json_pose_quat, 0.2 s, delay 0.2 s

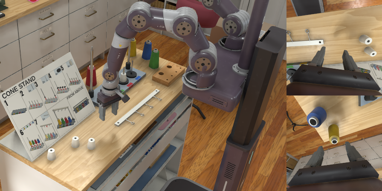R 649 -295 133, 26 -5 -96, 18 98 0, 70. L 384 332 72, 1 -1 -100, 30 95 0, 56. Base. Camera -371 1495 1188, 37 -72 -59, -85 -51 9
{"right": {"position": [0.649, -0.295, 0.133], "rotation": [0.132, 0.090, 0.987, -0.014], "gripper": 0.070}, "left": {"position": [0.384, 0.332, 0.072], "rotation": [0.004, 0.152, 0.988, -0.002], "gripper": 0.056}, "base": [0.000, 0.000, 0.000]}

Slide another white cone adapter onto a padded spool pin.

{"right": {"position": [0.649, -0.295, 0.134]}, "left": {"position": [0.375, 0.433, 0.068], "rotation": [0.001, 0.137, 0.991, 0.004]}}
